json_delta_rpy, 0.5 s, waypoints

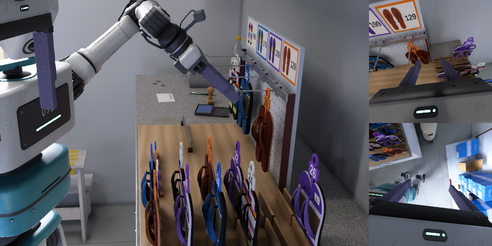R 311 -311 1345, 0 0 -100, 0 -100 0, 128. L 516 253 1233, 68 28 -68, 37 -93 -1, 67. Base. Camera 702 -836 1572, -25 90 -36, 96 28 1

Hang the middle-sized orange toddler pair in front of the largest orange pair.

{"right": {"position": {"x": 0.0, "y": -0.2, "z": -0.1}}, "left": {"position": {"x": -55.3, "y": -106.7, "z": -85.3}, "rotation": {"roll": -3.1, "pitch": 6.5, "yaw": 0.0}}}
